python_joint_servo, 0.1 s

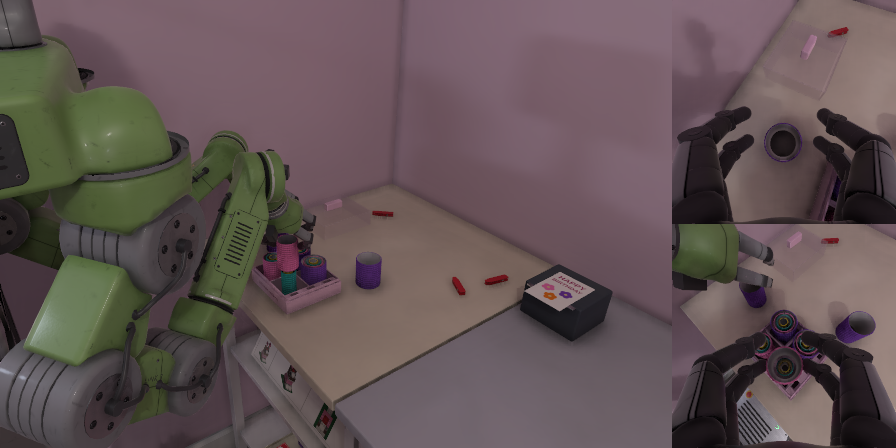R joints -33 -49 92 88 43 -111 117, 420 66 144, 45 46 -76, 71 -71 0, 39, tips 18 -27 146, 18 27 147, -18 28 147, -18 -28 147. L joints -3 -50 86 87 16 -106 146, 502 250 100, 59 27 -76, 41 -91 0, 73, tips 18 44 146, 18 -45 146, -18 -44 146, -18 44 146. Torso joints 569. Base. Camera -31 -724 654, 51 72 -47, 81 -58 1
right.servo_j([-0.583, -0.858, 1.607, 1.528, 0.757, -1.930, 2.043])
right.gripper.move(0.039)
right.move_thumb(0.018, -0.027, 0.146)
right.move_index(0.018, 0.027, 0.147)
right.move_middle(-0.018, 0.028, 0.147)
right.move_ring(-0.018, -0.028, 0.147)
left.servo_j([-0.056, -0.867, 1.504, 1.525, 0.278, -1.845, 2.548])
left.gripper.move(0.073)
left.move_thumb(0.018, 0.044, 0.146)
left.move_index(0.018, -0.045, 0.146)
left.move_middle(-0.018, -0.044, 0.146)
left.move_ring(-0.018, 0.044, 0.146)
torso.move(0.569)
base.move(0.000, 0.000, 0.000)

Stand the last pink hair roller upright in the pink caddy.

right.servo_j([-0.584, -0.866, 1.533, 1.551, 0.717, -1.850, 1.997])
right.move_thumb(0.018, -0.027, 0.147)
right.move_middle(-0.018, 0.023, 0.146)
right.move_ring(-0.018, -0.022, 0.146)
left.servo_j([-0.053, -0.869, 1.476, 1.528, 0.262, -1.809, 2.536])
left.move_thumb(0.018, 0.045, 0.146)
left.move_index(0.018, -0.045, 0.147)
left.move_middle(-0.018, -0.045, 0.146)
left.move_ring(-0.018, 0.045, 0.146)
